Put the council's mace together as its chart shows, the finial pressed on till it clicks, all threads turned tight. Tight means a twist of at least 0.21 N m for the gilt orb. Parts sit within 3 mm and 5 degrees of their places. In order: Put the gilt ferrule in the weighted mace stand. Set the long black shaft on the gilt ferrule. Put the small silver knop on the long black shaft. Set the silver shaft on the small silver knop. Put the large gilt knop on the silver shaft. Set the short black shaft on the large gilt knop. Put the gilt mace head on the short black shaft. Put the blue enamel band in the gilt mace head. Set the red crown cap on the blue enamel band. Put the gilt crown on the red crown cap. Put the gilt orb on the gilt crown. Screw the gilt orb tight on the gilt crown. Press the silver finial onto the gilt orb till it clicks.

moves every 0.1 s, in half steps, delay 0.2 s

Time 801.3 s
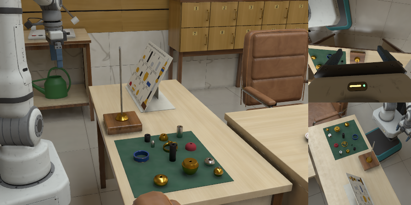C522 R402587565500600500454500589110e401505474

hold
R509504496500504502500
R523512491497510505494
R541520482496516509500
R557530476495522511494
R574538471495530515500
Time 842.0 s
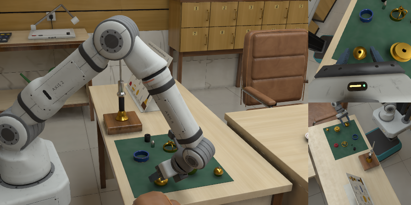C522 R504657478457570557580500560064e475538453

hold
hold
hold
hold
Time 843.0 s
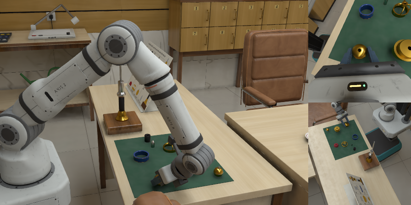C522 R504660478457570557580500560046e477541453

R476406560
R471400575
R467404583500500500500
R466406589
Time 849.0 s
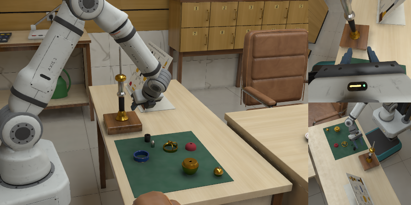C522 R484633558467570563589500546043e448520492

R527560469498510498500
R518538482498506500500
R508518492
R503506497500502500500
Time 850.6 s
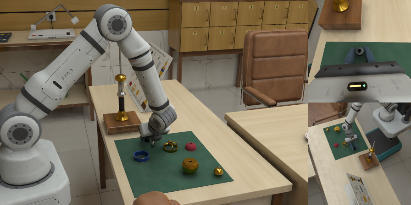C522 R491660550473571566593500537028e468536494

hold
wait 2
R498486500
R498468502
R492438507500498500500
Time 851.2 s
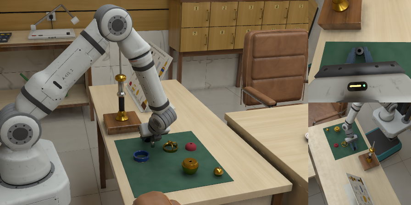C522 R491660550473571566593500537024e468536494

R489414514500496500500
R481400520500494500500
R478396526500494500500
R475396529500492500500
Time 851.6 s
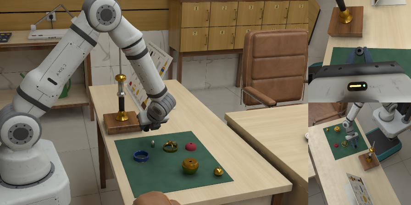C522 R490646552472571565592500539024e460529492

R473396531500492500500
R470396532500492500500
R470396534502492500500
R472398535502492500500
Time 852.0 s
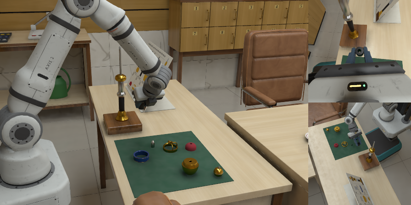C522 R484624558469571563590500544024e446518489

R472400535500492500500
R469398536500492500500
R467398536500492500500
R469400536502490502500
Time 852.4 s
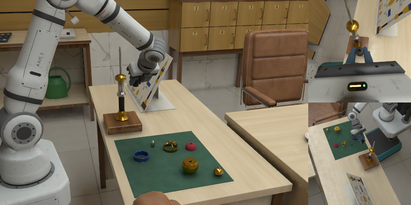C522 R478603565466571562587500549024e433512486

R469400536502490502500
R469400540500490500500
R464402541500492500500
R461416545500492500500
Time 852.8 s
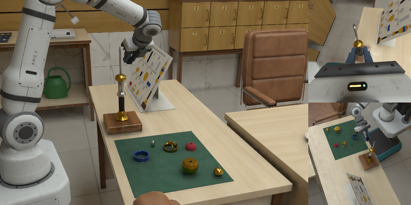C522 R472582573461571559584500555024e426510484

R461438547502490500500
R469474538
R482506525
R493514511
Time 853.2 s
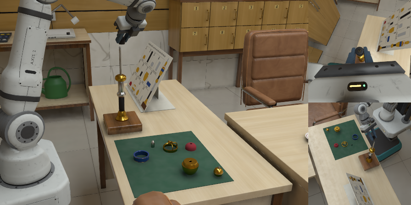C522 R464566582458571557580500560024e422509485

hold
hold
hold
R500508500
R500516498
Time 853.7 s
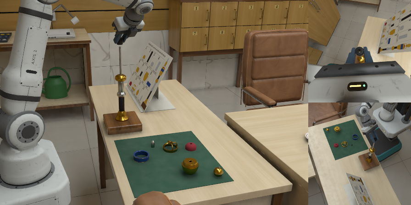C522 R462568585458571557580500560024e422509486

R500522498
R500524500
R500532500
R500544500
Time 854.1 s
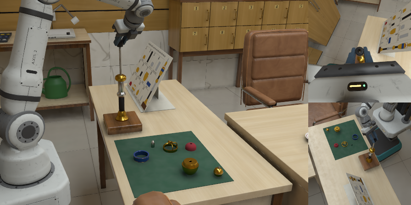C522 R462571584458570557580500560024e422509486

R500566500
R500584500
R500592500
R500586498
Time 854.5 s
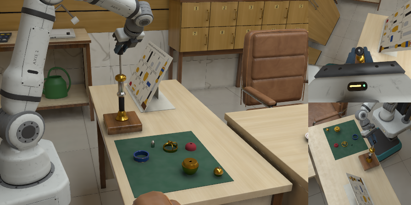C522 R462580584458571557580500560024e424510488

R498566500
R500542500500498500515
R500520500
R500510498
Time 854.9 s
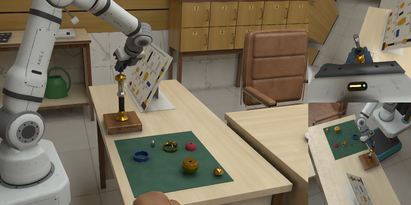C522 R462598584458570557580500560024e429513492

hold
hold
hold
hold
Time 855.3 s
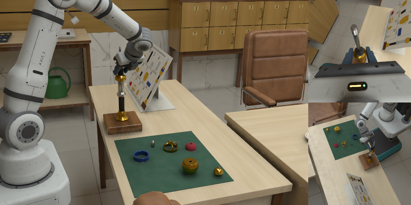C522 R462601584457571557580500561039e430513494

hold
R508494490
R518492475
R536494451
R550502431500500500505
R561512417
R564522414498500500509
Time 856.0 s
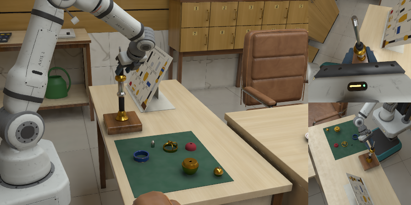C522 R466600579457571557580500561039e430513491

R564532414
R562538415500500500503
R562542415
R561544417500500500504
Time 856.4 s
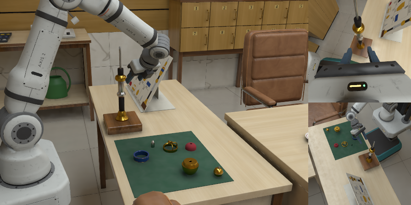C522 R479604561457571556580500560048e436514487

R559546417498500500500
R559548419498500500503
R559550419
R561550419500500500504
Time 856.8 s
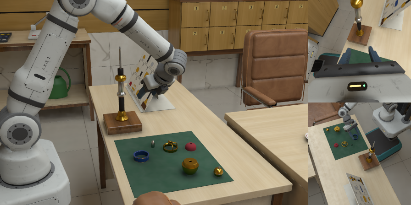C522 R492613544457570557580500560055e446517483

R559550419
R559550419498500500504
R559552419498500500500
R559552421500500500504
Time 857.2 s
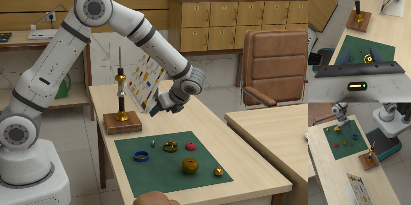C522 R505623527457570557580500560062e459524478

R559550421
R559550421498500500503
R556548422
R551544429
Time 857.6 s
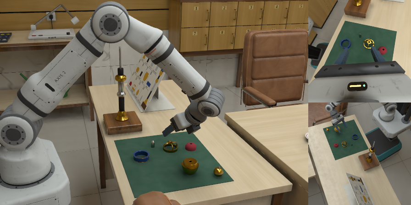C522 R517634510457570557580500561070e471533471

R538532447
R524520466
R511510486
R503502495
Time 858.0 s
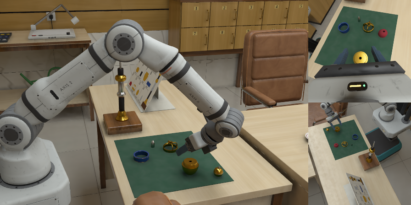C522 R528643495457570556580500561073e480543464

hold
hold
R498510500
R498522500
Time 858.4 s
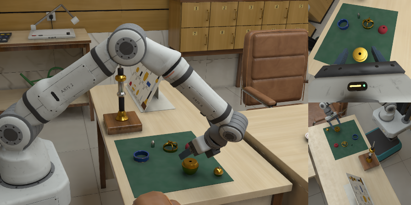C522 R529644493457571556580500561073e481545463

R498538500
R500548500
R500544500
R500534500500500500475
